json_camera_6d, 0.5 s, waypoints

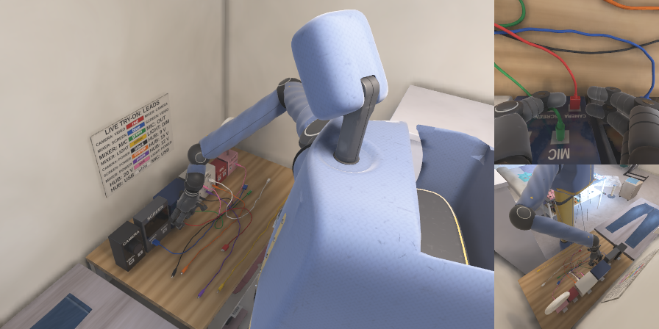R -279 246 1587, -29 73 62, -49 44 -75, 32, tips 0 -29 160, 15 26 160, -15 26 160. Base. Camera 1234, 4 -79 -61
{"arm": {"position": [-0.279, 0.246, 1.587], "rotation": [0.820, 0.522, -0.236, -0.495, 0.438, -0.750], "gripper": 0.032, "thumb": [0.000, -0.029, 0.160], "index": [0.015, 0.026, 0.160], "middle": [-0.015, 0.026, 0.160]}, "base": [0.000, 0.000, 0.000]}

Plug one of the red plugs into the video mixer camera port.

{"arm": {"position": [-0.236, 0.238, 1.534], "rotation": [0.934, 0.351, -0.060, -0.250, 0.526, -0.813], "gripper": 0.033, "thumb": [0.000, -0.028, 0.158], "index": [0.015, 0.026, 0.160], "middle": [-0.015, 0.026, 0.160]}, "base": [0.000, 0.000, 0.000]}
